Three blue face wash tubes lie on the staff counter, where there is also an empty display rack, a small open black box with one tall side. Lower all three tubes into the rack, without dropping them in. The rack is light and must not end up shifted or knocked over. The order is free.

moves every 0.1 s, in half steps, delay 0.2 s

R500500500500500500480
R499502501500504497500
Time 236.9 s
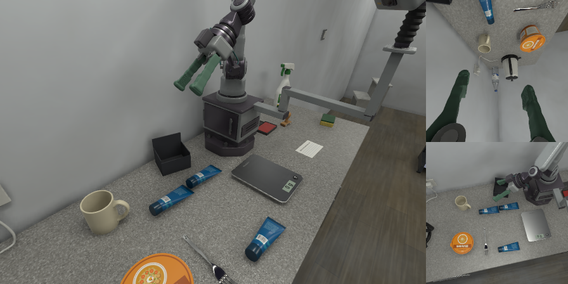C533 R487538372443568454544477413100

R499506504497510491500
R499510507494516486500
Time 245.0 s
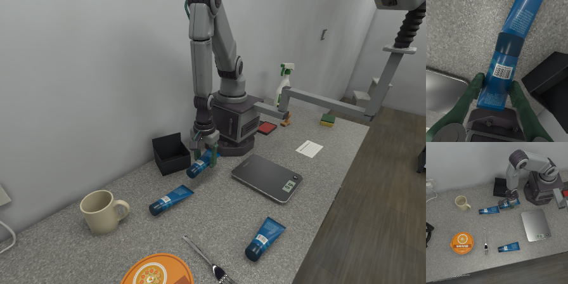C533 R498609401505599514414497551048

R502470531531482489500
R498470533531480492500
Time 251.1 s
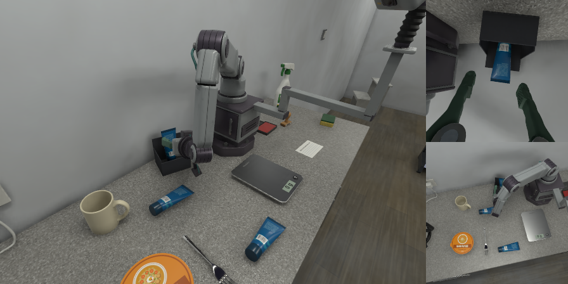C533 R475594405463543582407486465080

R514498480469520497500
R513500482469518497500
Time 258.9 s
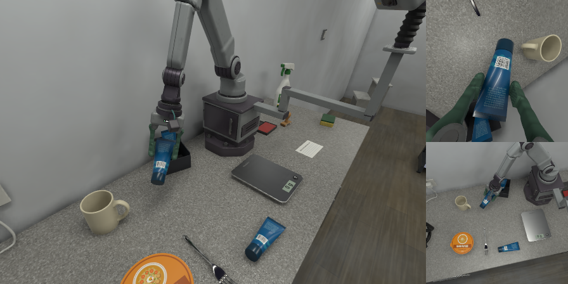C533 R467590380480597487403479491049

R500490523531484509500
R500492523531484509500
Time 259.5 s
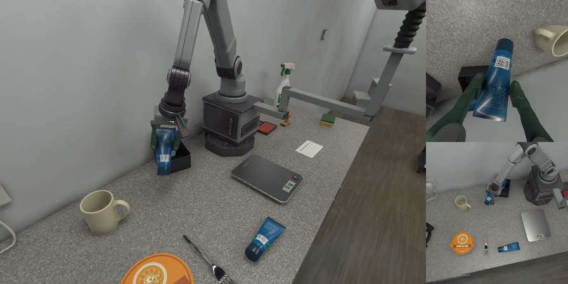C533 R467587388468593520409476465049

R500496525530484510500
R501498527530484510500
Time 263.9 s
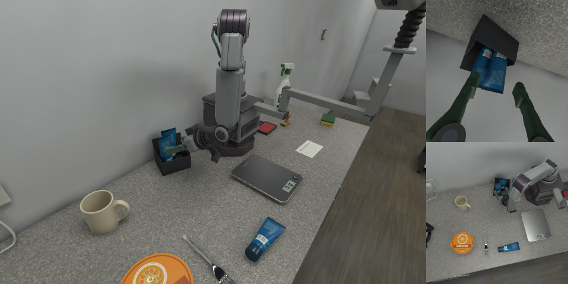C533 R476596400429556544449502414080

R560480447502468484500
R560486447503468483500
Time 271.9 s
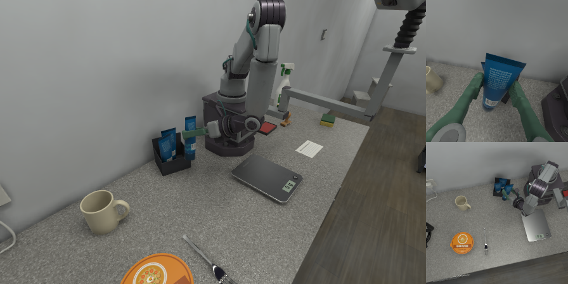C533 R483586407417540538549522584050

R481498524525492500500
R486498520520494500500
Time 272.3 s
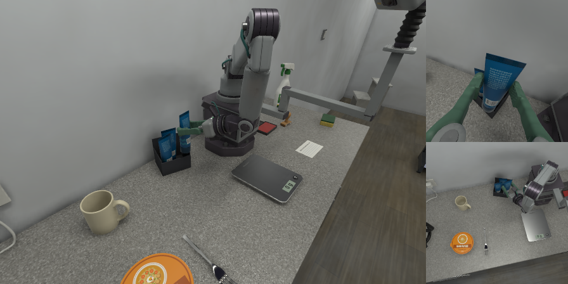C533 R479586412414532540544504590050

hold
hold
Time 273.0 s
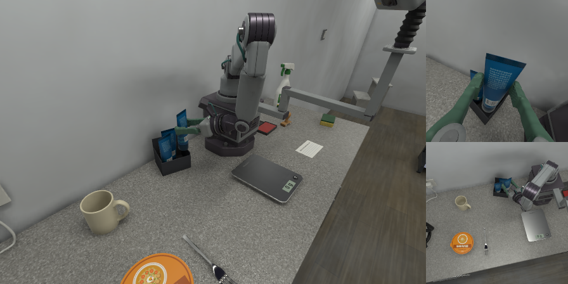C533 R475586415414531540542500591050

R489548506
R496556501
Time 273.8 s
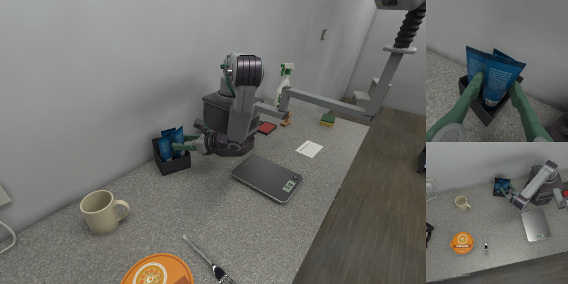C533 R473605416414531540542499591050

R501508499
R500504500500500500511
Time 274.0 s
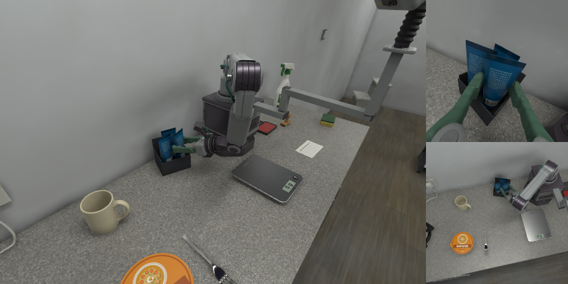C533 R473607416414531540542499591050

hold
R500500500
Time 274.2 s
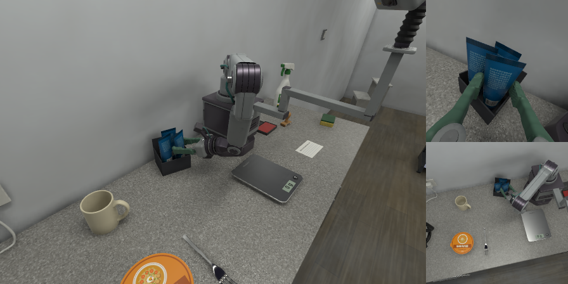C533 R473608416414531540542499591052

hold
hold
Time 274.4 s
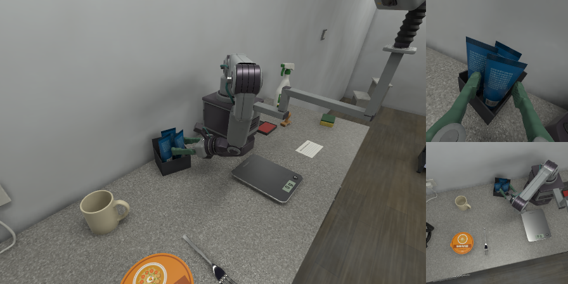C533 R473608416414531540542499591061

hold
R507494496499500496500
R517488492496500490500
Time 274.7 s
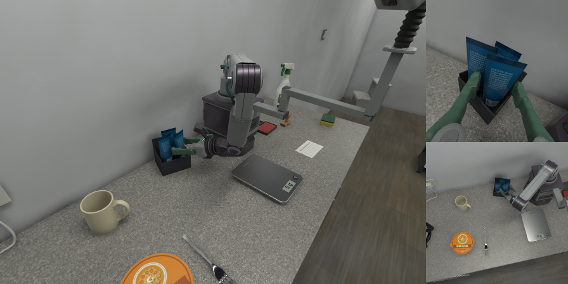C533 R473608416414531540542499591061

R524482488492500486500
R528476486490500484500
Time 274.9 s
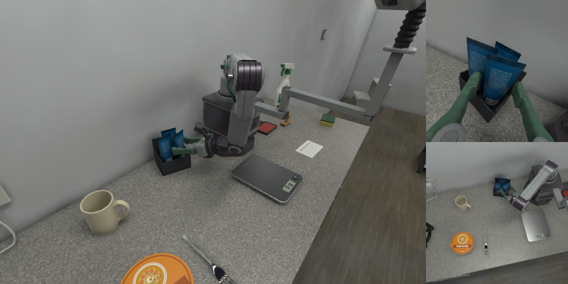C533 R475606415415535539542499591061

R534462483489498486500
R537446481487496493539
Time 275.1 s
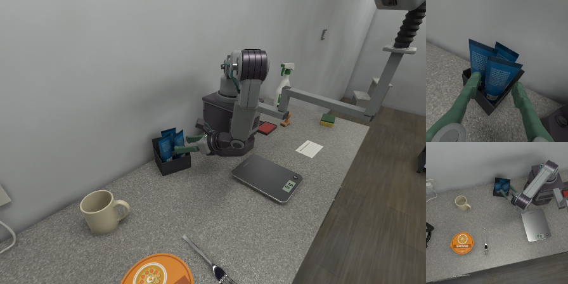C533 R479603413418543537542500591061

R527432482487496510500
R514426489490496524500
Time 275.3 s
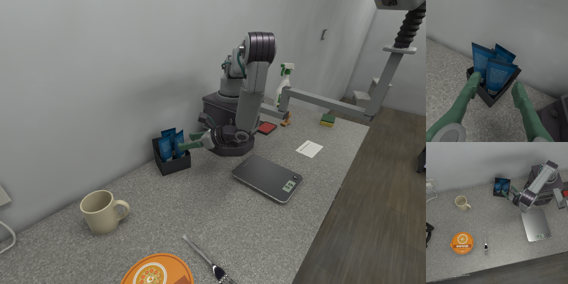C533 R482598412418546534540503591061

R509434494493496527500
R507446496494496525500
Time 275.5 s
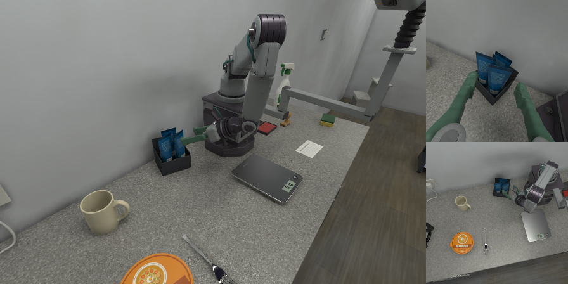C533 R484590410414541531538510592090

R504460499496498521500
R501474499497500514500
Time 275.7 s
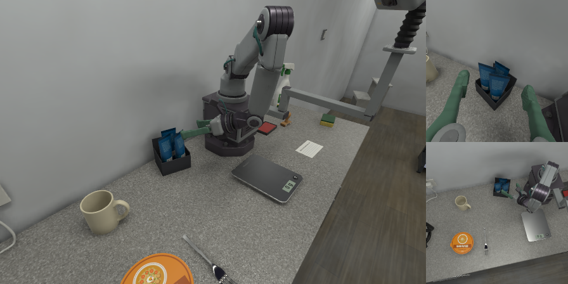C533 R485583410410532528535517592100

R501488499499500507500
hold
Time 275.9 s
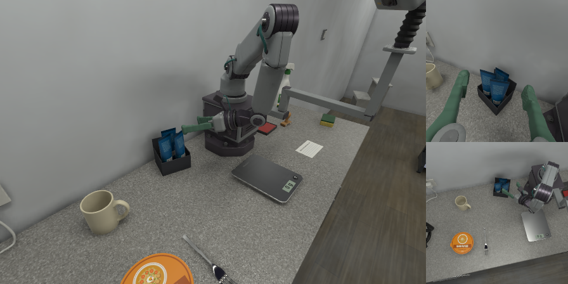C533 R485581410409529528535519592100

R500500500501500501500
hold
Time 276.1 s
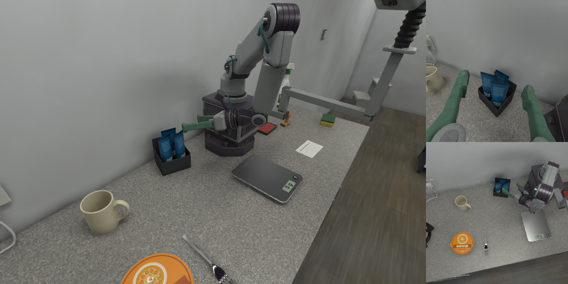C533 R485580410408528528534520592100

hold
hold
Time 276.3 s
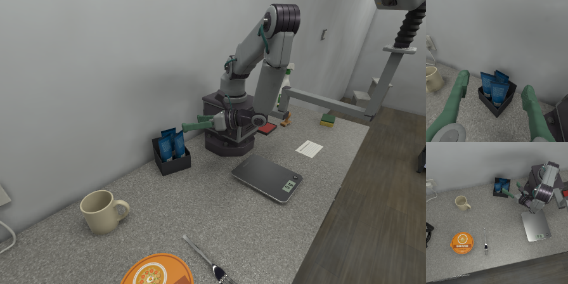C533 R485580410408528528534520592100

hold
hold
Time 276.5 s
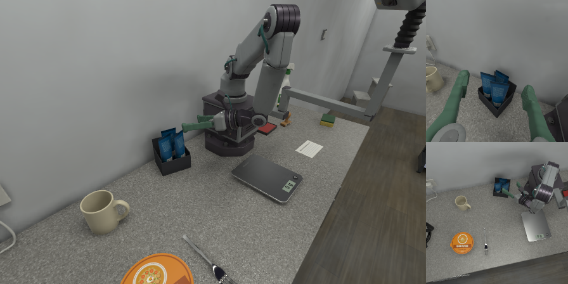C533 R485580410408528528534520592100

hold
hold
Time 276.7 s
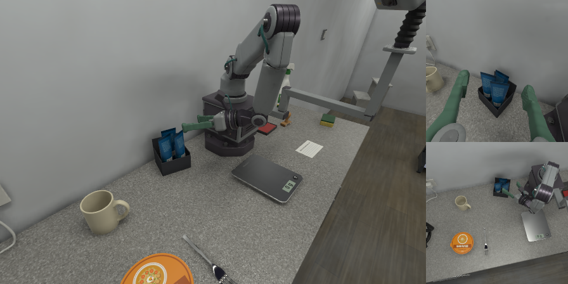C533 R485580410408528528534520592100

hold
hold
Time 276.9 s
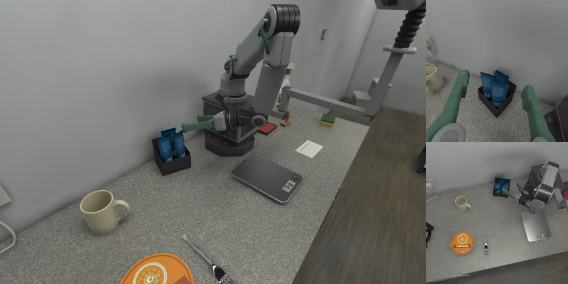C533 R485580410408528528534520592100

hold
hold
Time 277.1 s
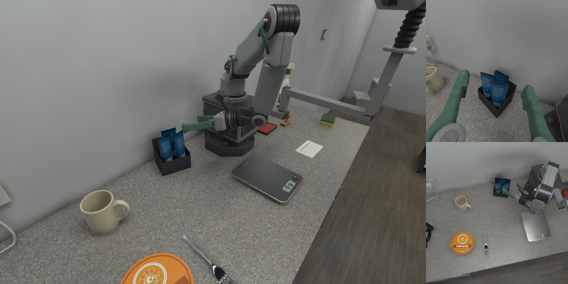C533 R485580410408528528534520592100

done
